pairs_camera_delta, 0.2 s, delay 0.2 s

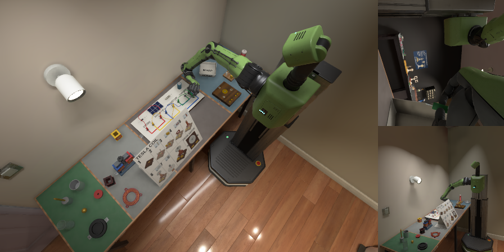R 19 -202 1313, -24 97 0, 67 17 -72, 1, tips 19 34 106, 20 55 108, 7 45 62, -11 43 55. Base. Camera 1238, 1 -44 -90

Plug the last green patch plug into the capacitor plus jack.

position x=-21 y=-25 z=+17 rotation rx=-0.2 ry=-12.8 rz=+11.9 grip=-1 thumb thumb_x=+1 thumb_y=+9 thumb_z=-5 index index_x=+1 index_y=-9 index_z=-5 middle middle_x=+0 middle_y=-1 middle_z=+0 ring ring_x=+0 ring_y=+0 ring_z=+0 | base forward=+0 left=+0 turn_left=+0.0
